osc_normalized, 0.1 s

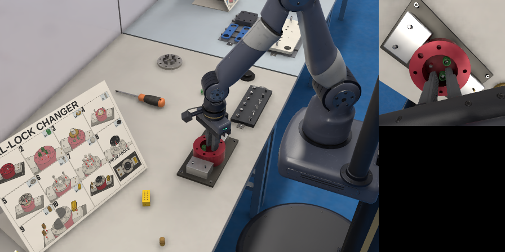R 366 187 54, 0 0 -100, 86 -51 0, 16. Base. Camera 5 1190 1069, 30 -69 -66, -91 -40 0

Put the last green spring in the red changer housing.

[0.038, -0.064, 0.060, 0.000, 0.000, 0.000, 0.70, 0.000, 0.000, 0.000]
